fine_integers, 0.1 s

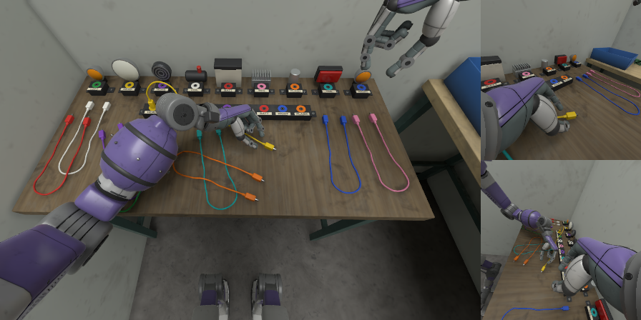R 450 -232 265, -23 11 -97, 42 91 0, 14, tips 15 26 124, 15 67 125, 6 44 74, -10 41 66. L 457 -45 38, -31 -59 -75, -88 47 0, 14, tips 15 -26 124, 15 -67 125, 6 -43 74, -10 -40 66. Base. Head 0 62. Camera 155 0 482, 47 0 -88, 0 -100 0
44991,-23190,26546,-6243,-28207,-798,1377,1521,2642,12401,1534,6679,12536,636,4359,7428,-1007,4063,6610,45694,-4526,3837,12705,-21229,4889,1404,1475,-2633,12427,1511,-6730,12506,636,-4345,7440,-1002,-4033,6617,0,0,0,15,10801

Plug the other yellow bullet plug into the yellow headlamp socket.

44987,-23191,26545,-6244,-28205,-798,1380,1522,2586,12422,1521,6690,12537,630,4363,7464,-1032,4037,6648,45750,-5377,3337,12756,-21207,4908,1422,1480,-2623,12429,1484,-6768,12509,628,-4338,7477,-990,-4033,6599,-6,1,0,18,10796
